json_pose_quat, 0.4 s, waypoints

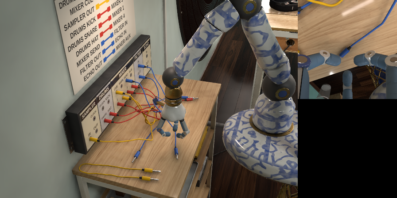R 397 162 78, -1 0 -100, -80 -60 0, 27, tips 0 -21 132, 18 10 133, -19 11 132. Base. Camera 90 1079 896, 33 -76 -56, -93 -37 -5
{"arm": {"position": [0.397, 0.162, 0.078], "rotation": [0.001, -0.895, 0.445, 0.004], "gripper": 0.027, "thumb": [0.000, -0.021, 0.132], "index": [0.018, 0.010, 0.133], "middle": [-0.019, 0.011, 0.132]}, "base": [0.000, 0.000, 0.000]}

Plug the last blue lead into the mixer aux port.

{"arm": {"position": [0.393, 0.147, 0.019], "rotation": [-0.002, -0.847, 0.532, -0.001], "gripper": 0.016, "thumb": [0.000, -0.017, 0.131], "index": [0.014, 0.008, 0.131], "middle": [-0.014, 0.008, 0.131]}}
